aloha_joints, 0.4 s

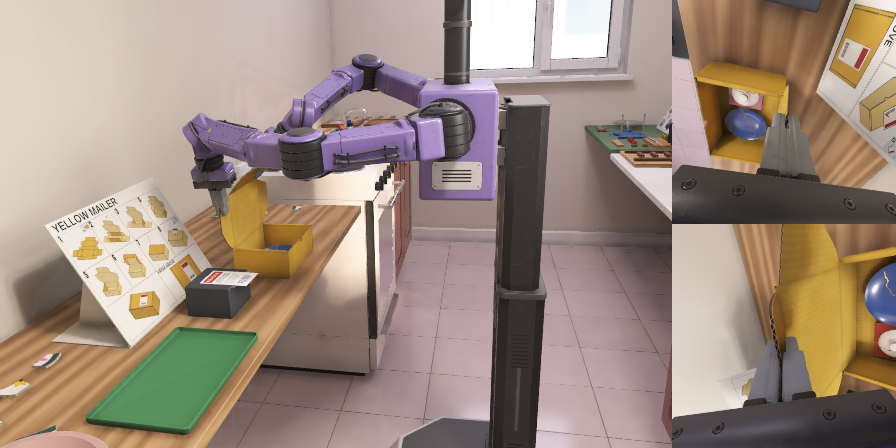R joints 112 28 67 107 -96 -80 22, 590 -66 1093, 68 -2 -74, -74 3 -68, 7. L joints 85 26 99 63 -52 -105 -21, 622 125 1036, -3 -24 -97, 100 -2 -3, 2. Torso joints 826. Base. Camera 34 1479 1439, 20 -93 -30, -98 -20 -5
[1.478, 0.458, 1.726, 1.098, -0.900, -1.835, -0.375, 0.02, 1.961, 0.494, 1.172, 1.859, -1.676, -1.389, 0.389, 0.07, 0.826, 0.000, 0.000, 0.000]

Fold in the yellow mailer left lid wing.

[1.479, 0.453, 1.725, 1.088, -0.894, -1.842, -0.375, 0.00, 1.909, 0.473, 1.039, 2.030, -2.177, -1.546, 0.840, 0.00, 0.826, 0.000, 0.000, 0.000]
